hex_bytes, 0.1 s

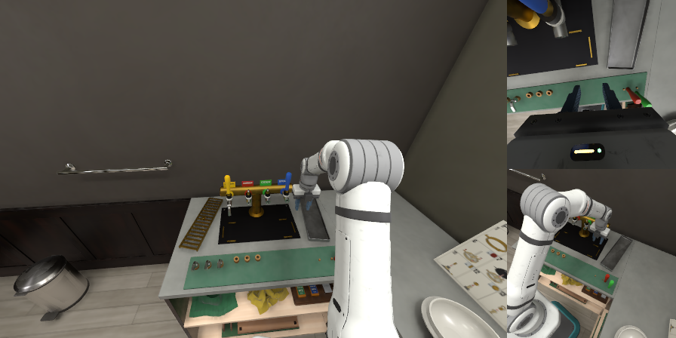R 230 574 580, -1 100 1, 100 1 3, 41. Base. Camera 806, 0 53 85, 100 0 0

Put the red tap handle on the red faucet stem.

7368E987A7F77E8788A08800800800
